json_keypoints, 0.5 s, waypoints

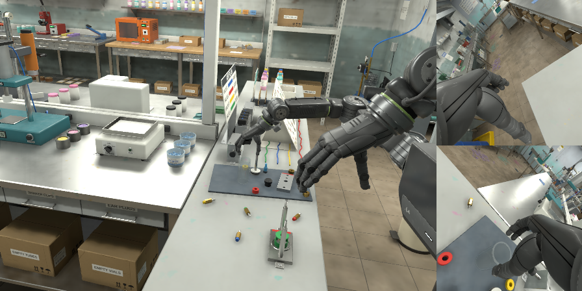R 551 -454 147, -1 0 -100, 100 1 -1, 57, tips 12 5 105, 20 75 105, 5 74 106, -8 34 55, -18 33 50. L 486 299 455, 0 0 -100, -100 0 0, 81, tips 13 10 103, 18 -89 104, 3 -90 105, -11 -90 102, -24 -88 86. Base. Camera 665 771 719, 0 -91 -41, -100 -3 5
{"right": {"points": [551.8, -453.1, 266.5, 512.1, -453.9, 146.9, 589.4, -453.4, 146.2], "thumb": [12.2, 4.5, 105.0], "index": [20.3, 74.8, 105.3], "middle": [5.4, 74.1, 105.5], "ring": [-8.3, 34.3, 55.1], "little": [-17.5, 33.1, 50.2]}, "left": {"points": [486.2, 298.5, 575.2, 435.7, 298.6, 455.2, 536.3, 298.6, 455.1], "thumb": [12.6, 10.4, 103.3], "index": [17.7, -89.0, 104.3], "middle": [3.3, -89.5, 105.2], "ring": [-10.5, -90.1, 102.1], "little": [-23.7, -87.9, 85.7]}, "base": [0.0, 0.0, 0.000]}

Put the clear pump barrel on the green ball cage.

{"right": {"points": [562.9, -467.7, 255.4, 524.5, -467.8, 135.3, 602.0, -468.1, 135.5], "thumb": [12.2, 4.4, 104.9], "index": [20.3, 74.9, 105.3], "middle": [5.4, 74.3, 105.5], "ring": [-8.4, 34.4, 54.5], "little": [-17.2, 33.1, 50.3]}, "left": {"points": [486.1, 298.9, 575.1, 435.6, 299.0, 455.2, 536.2, 299.0, 455.0]}, "base": [0.1, -0.1, 0.000]}
